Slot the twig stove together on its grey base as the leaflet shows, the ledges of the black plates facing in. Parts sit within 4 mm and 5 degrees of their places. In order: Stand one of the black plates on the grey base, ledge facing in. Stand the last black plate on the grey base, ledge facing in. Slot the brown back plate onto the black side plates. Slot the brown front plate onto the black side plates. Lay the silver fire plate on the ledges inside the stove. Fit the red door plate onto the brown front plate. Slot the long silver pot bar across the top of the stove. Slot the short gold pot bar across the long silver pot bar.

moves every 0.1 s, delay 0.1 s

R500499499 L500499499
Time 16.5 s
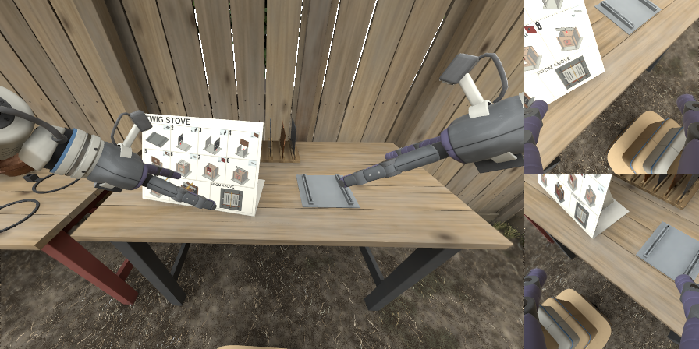C538 R546540309455573552581508558126t500426646i500574647e626505256 L464557314554573541570487430126t500575646i500426647e376522278 E503538

R500498499 L500497499
R500494498e499499504 L500494499e501499502
R500490498e499496506 L500490498e502496503
R500486499e499492507 L500487498e502492503
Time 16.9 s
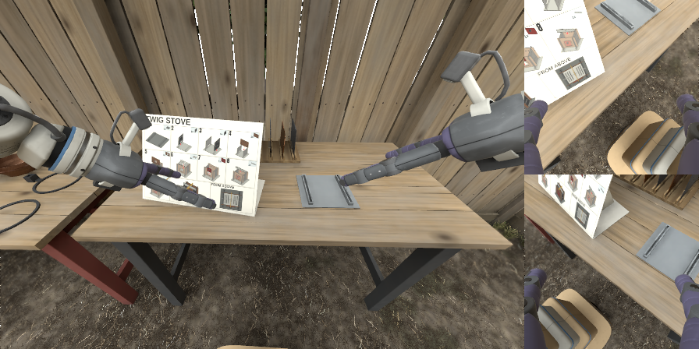C538 R546540309455573552581508558126t500426646i500574647e626505256 L464556314554573541570487430126t500575646i500426647e376522278 E503538

R500483499e499488506 L500483499e502488503
R500480498e498485505 L500479499e503485503
R500476498e498483505 L500476499e503483502
R500473499e497481505 L500473499e503480502
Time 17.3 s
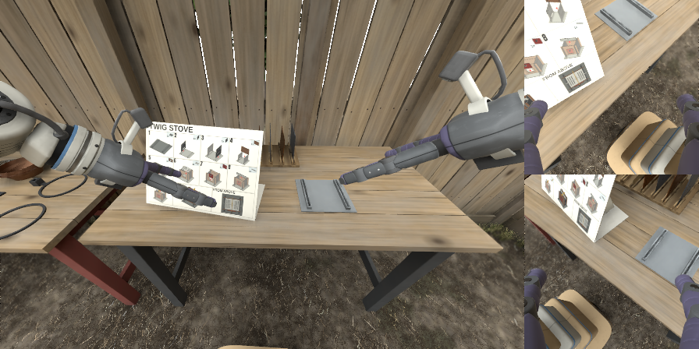C538 R547539310456573552581508558126t500426646i500574647e625508259 L464556315554573541570487430126t500575646i500426647e377525280 E503538

R499474499e497480504 L500474499e503480502
R499478499e498482504 L500478498e502482502
R500479499e499483503 L500479498e502482501
R500480499e499483503 L501479499e501482501
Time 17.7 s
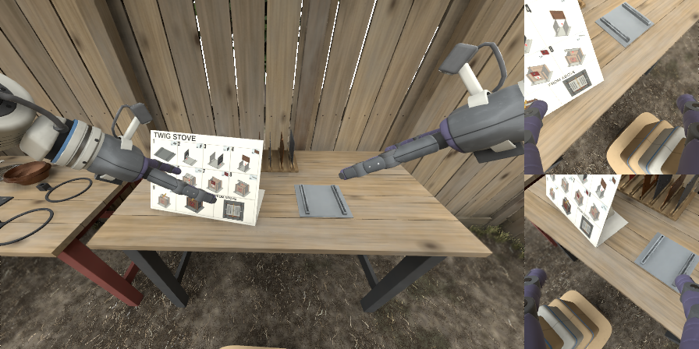C538 R546538311455573552581508558126t500426646i500574647e624508262 L464555316554573541570487430126t500575646i500426647e378525282 E503538

R500479498e499483502 L500480499e501483501
R500480498e499483502 L500480499e501484501
R500481499e499484503 L500480498e501484501
R500481499e499484503 L500481498e501483501
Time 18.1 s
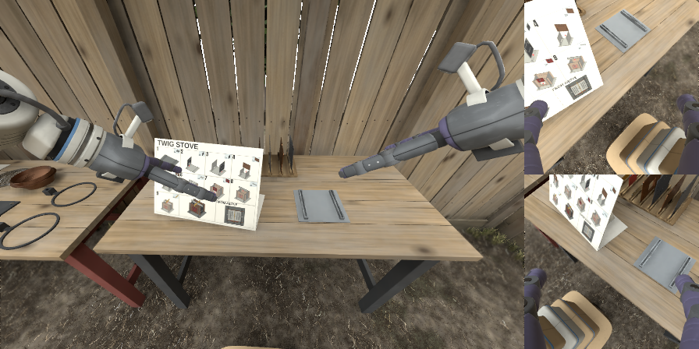C538 R547538311455573552581508558126t500426646i500574647e624508263 L464555317555573541570487430126t500575646i500426647e379525282 E503538

R500479499e499482503 L500480499e501482501
R500479499e499482502 L500479499e501482501
R500480499e499483502 L500479499e501483501
R500479498e499483503 L500479499e501483501
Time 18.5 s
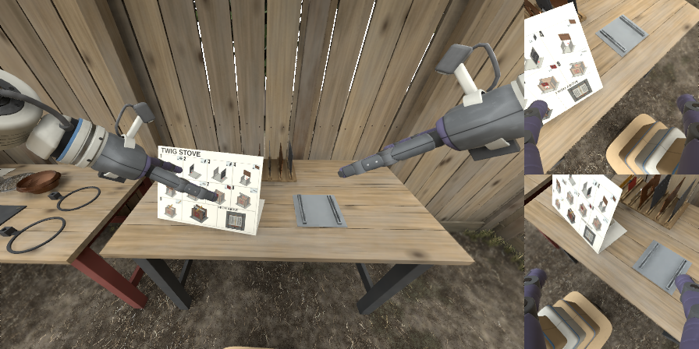C538 R547538312455573552581508558126t500426646i500574647e624510264 L464555317554573541570487430126t500575646i500426647e379526283 E503538

R500479498e499482503 L500479499e501483501
R500480499e499482503 L500480498e501483501
R500480499e499482502 L500480498e501482501
R500480499e499482502 L500480499e501483501
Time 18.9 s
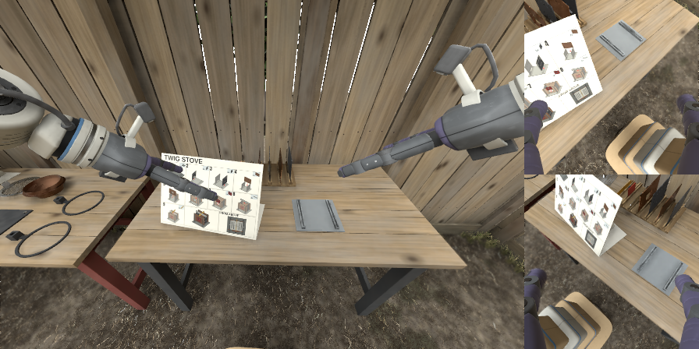C538 R547538312456573552581508558126t500426646i500574647e624510265 L464555318554573541570487430126t500575646i500426647e379527284 E503538

R500478499e499481503 L500478499e502481502
R500477498e499481503 L500477499e502480502
R500477498e499480503 L500477499e501480501
R500477498e499480502 L500478498e501480501
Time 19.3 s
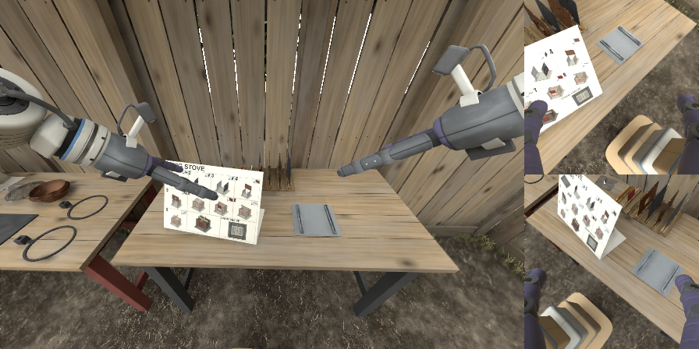C538 R547539313455573552581508558126t500426646i500574647e623511266 L464555318554573541570487430126t500575646i500426647e380528284 E503538

R499478499e499480502 L500478498e501480501
R499478499e499480501 L500477498e501480501
R500479499e499481501 L500478499e501481501
R500480498e500482501 L500480499e500482501
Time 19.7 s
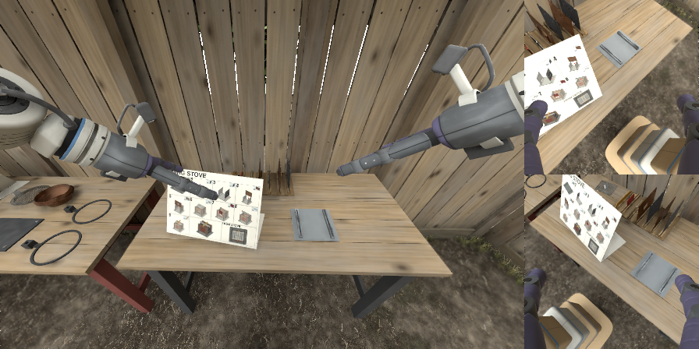C538 R547538313455573552581508558126t500426646i500574647e623511267 L464555318554573541570487430126t500575646i500426647e380528285 E503538

R500479498e500480501 L500479499e500480500
R500478498e500479501 L500478498e500479500
R500477498e500479501 L500477498e501479501
R500478499e500480501 L500478498e501480501
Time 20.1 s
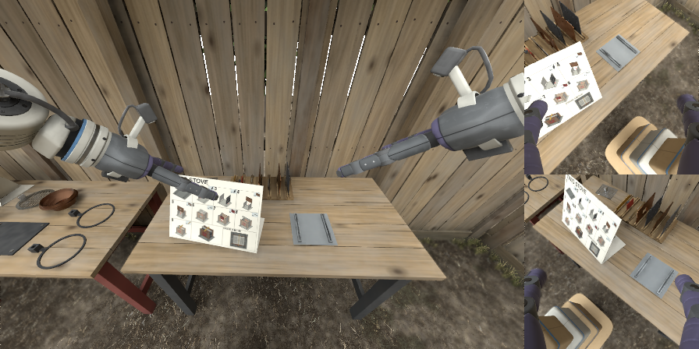C538 R547539313456573552581508558126t500426646i500574647e623512267 L464556319554573541570487430126t500575646i500426647e380528285 E503538

R500482499e501482501 L500482498e500482500
R500486499e501486501 L500486499e499486500
R500490498e501491501 L500490499e500491501
R500494498
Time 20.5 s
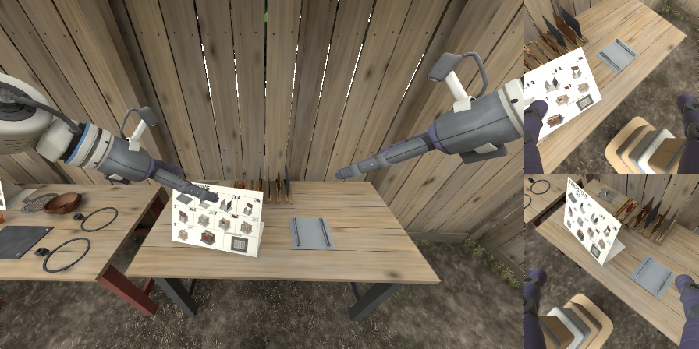C538 R547540313455573552581508558126t500426646i500574647e623511267 L464557319554573541570487430126t500575646i500426647e380528285 E503538

L500497498
hold
hold
hold
B500501498
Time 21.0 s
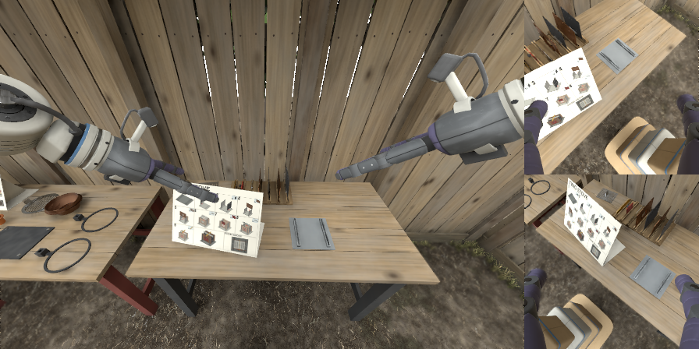C538 R547540313456573552581508558126t500426646i500574647e623511267 L464557319554573541570487430126t500575646i500426647e380528285 E503538

B500502493
B501504486
B502507479
B502510471
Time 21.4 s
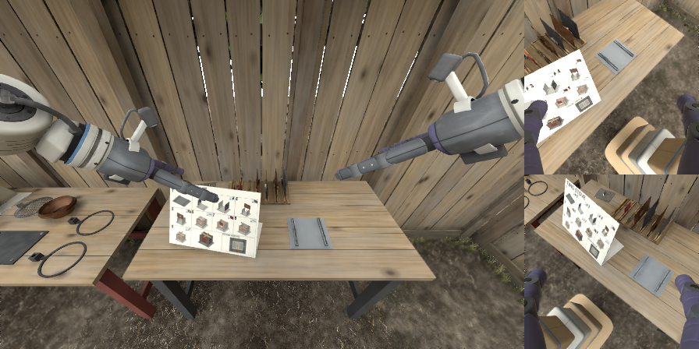C538 R547540313455573552581508558126t500426646i500574647e623511268 L464557319554573541570487430126t500575646i500426647e379528284 E503538

B503512464
B503514458
B504516452
B504517446
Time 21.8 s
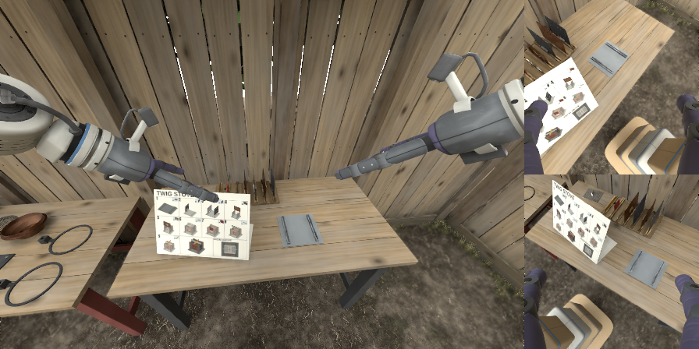C538 R547540313455573552581508558126t500426646i500574647e623511269 L464557319554573541570487430126t500575646i500426647e379528282 E503538

B505519440
B505521436
B506522431
B506523427
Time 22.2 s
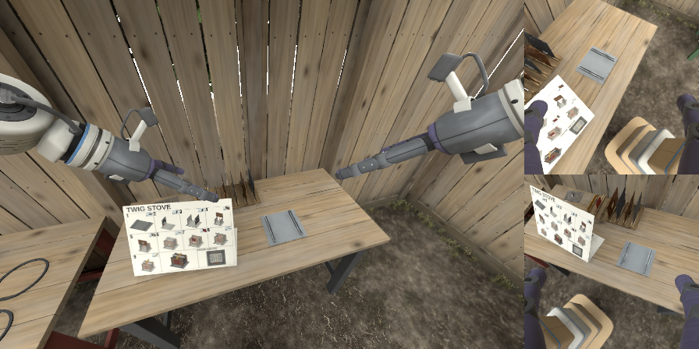C538 R547540313455573552581508558126t500426646i500574647e623511270 L464557319554573541570487430126t500575646i500426647e379528282 E503538

B506525423
B507526419
B507527417
B507527417
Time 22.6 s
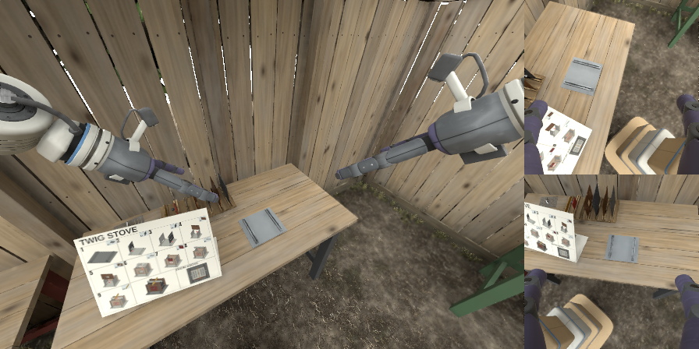C538 R547540313455573552581508558126t500426646i500574647e624511270 L464557319554573541570487430126t500575646i500426647e379528281 E503538

B508528414
B508528413
B507527416
B507527416
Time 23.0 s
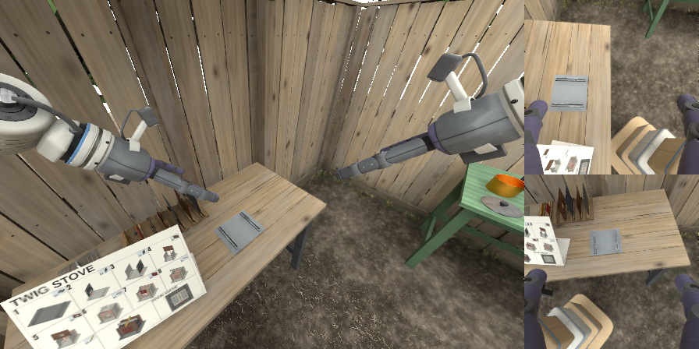C538 R547540313455573552581508558126t500426646i500574647e624511271 L464557319554573541570487430126t500575646i500426647e379528281 E503538

B507526418
B507526419
B507526420
B507525424
